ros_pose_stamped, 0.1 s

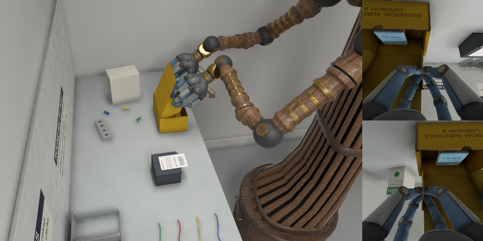R 771 -171 182, 72 19 -67, 29 79 53, 3, tips 0 -11 179, 12 1 179, 0 12 179, -12 0 178. L 724 13 182, 72 20 -67, -65 55 -53, 4, tips 0 12 178, 12 0 178, 0 -12 178, -12 1 178. Base. Camera 695 1207 1100, 0 -76 -65, -100 -4 5
right_pose: {position: {x: 0.7706, y: -0.1715, z: 0.1817}, orientation: {x: 0.248, y: 0.879, z: 0.204, w: 0.352}}
right_gripper: {position: 0.0034}
right_thumb: {thumb_x: 0.0000, thumb_y: -0.0107, thumb_z: 0.1794}
right_index: {index_x: 0.0120, index_y: 0.0009, index_z: 0.1794}
right_middle: {middle_x: 0.0000, middle_y: 0.0123, middle_z: 0.1793}
right_ring: {ring_x: -0.0118, ring_y: -0.0005, ring_z: 0.1784}
left_pose: {position: {x: 0.7243, y: 0.0130, z: 0.1815}, orientation: {x: -0.463, y: 0.787, z: -0.106, w: 0.393}}
left_gripper: {position: 0.0042}
left_thumb: {thumb_x: 0.0000, thumb_y: 0.0119, thumb_z: 0.1783}
left_index: {index_x: 0.0119, index_y: -0.0004, index_z: 0.1777}
left_middle: {middle_x: 0.0001, middle_y: -0.0119, middle_z: 0.1782}
left_ring: {ring_x: -0.0119, ring_y: 0.0008, ring_z: 0.1776}
base: {forward: 0.0000, left: 0.0000, turn_left: 0.000}

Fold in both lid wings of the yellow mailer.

right_pose: {position: {x: 0.7595, y: -0.1763, z: 0.1661}, orientation: {x: 0.237, y: 0.844, z: 0.241, w: 0.416}}
right_gripper: {position: 0.0000}
right_thumb: {thumb_x: 0.0010, thumb_y: 0.0031, thumb_z: 0.1715}
right_index: {index_x: -0.0069, index_y: -0.0037, index_z: 0.1683}
right_middle: {middle_x: -0.0023, middle_y: -0.0061, middle_z: 0.1682}
right_ring: {ring_x: 0.0051, ring_y: -0.0002, ring_z: 0.1683}
left_pose: {position: {x: 0.7113, y: 0.0106, z: 0.1657}, orientation: {x: -0.443, y: 0.755, z: -0.124, w: 0.466}}
left_gripper: {position: 0.0000}
left_thumb: {thumb_x: 0.0010, thumb_y: 0.0000, thumb_z: 0.1713}
left_index: {index_x: -0.0039, index_y: 0.0021, index_z: 0.1679}
left_middle: {middle_x: -0.0021, middle_y: 0.0039, middle_z: 0.1684}
left_ring: {ring_x: 0.0025, ring_y: -0.0007, ring_z: 0.1689}
base: {forward: 0.0001, left: 0.0000, turn_left: 0.000}
